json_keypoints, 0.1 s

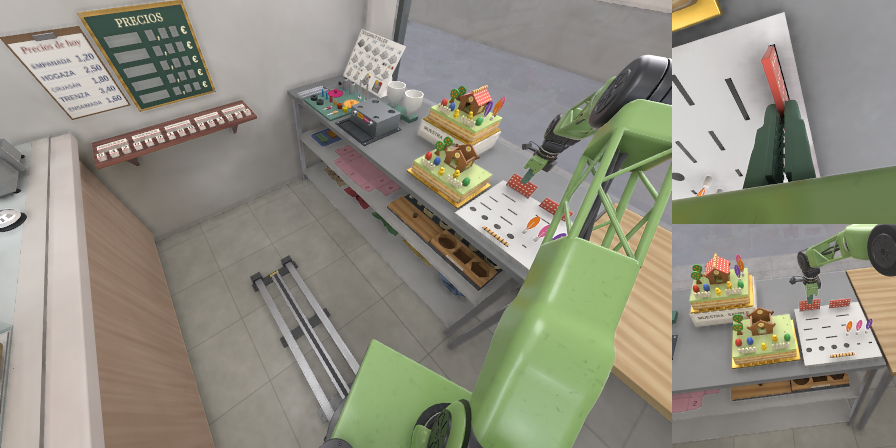R 1056 -94 50, 0 0 -100, 89 -46 0, 4. Camera 7 230 760, 54 29 -79, 47 -88 0
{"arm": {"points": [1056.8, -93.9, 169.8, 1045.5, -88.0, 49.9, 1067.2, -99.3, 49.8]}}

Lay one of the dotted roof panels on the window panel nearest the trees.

{"arm": {"points": [1057.5, -82.4, 196.8, 1046.4, -76.3, 77.0, 1065.0, -87.1, 76.6]}}
